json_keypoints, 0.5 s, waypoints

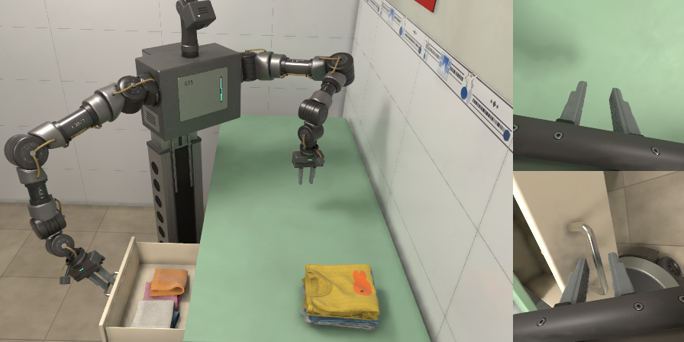R 314 -528 713, 39 47 -79, -51 -60 -61, 28. L 469 231 907, 0 0 -100, -50 -86 0, 32. Base. Camera 1432 -853 1838, -64 55 -53, 64 77 3
{"right": {"points": [267.2, -584.3, 807.9, 326.5, -513.3, 727.8, 302.2, -542.0, 698.5]}, "left": {"points": [468.7, 231.5, 1026.6, 455.8, 208.8, 906.7, 482.1, 253.9, 906.6]}, "base": [0.0, 0.0, 0.000]}

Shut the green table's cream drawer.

{"right": {"points": [268.7, -583.9, 806.1, 321.5, -520.6, 718.2, 310.0, -534.1, 704.4]}, "left": {"points": [469.5, 231.6, 1026.2, 456.5, 208.8, 906.2, 482.8, 253.9, 906.2]}}
